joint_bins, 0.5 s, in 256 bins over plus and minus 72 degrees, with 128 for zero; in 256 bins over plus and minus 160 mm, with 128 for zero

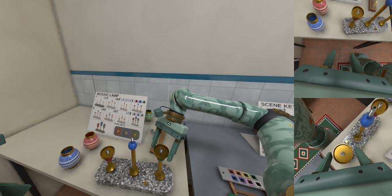R joints 108 81 -81 125 150 -97 159, 396 -264 168, -5 49 -87, 100 9 0, 70. L joints 88 43 -55 123 118 -105 -134, 483 97 180, 23 -45 -86, -89 -46 0, 45. Torso joints 208. Base. Head -36 20. Camera 201 -55 481, 76 -55 -34, -59 -81 0

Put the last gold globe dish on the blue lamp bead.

141 125 120 122 138 117 125 177 128 128 128 128 128 128 128 104 127 128 128 128 128 128
